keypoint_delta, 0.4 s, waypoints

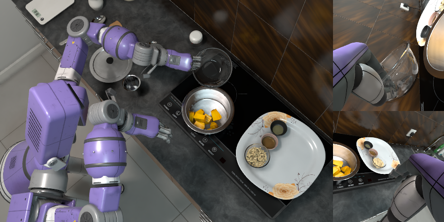R -141 1122 389, 0 100 0, 100 0 -6, 96, tips 15 -12 123, 21 106 124, 4 106 125, -13 107 122. L 9 1262 709, 54 75 38, -81 35 46, 0, tips 16 -38 124, 18 -52 125, 6 -52 125, -13 -58 120. Camera 1534, -7 92 38, 100 8 0

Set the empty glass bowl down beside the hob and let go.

R500500500 L512500572491525449501515459t505469484i502517492m499508495r501507497
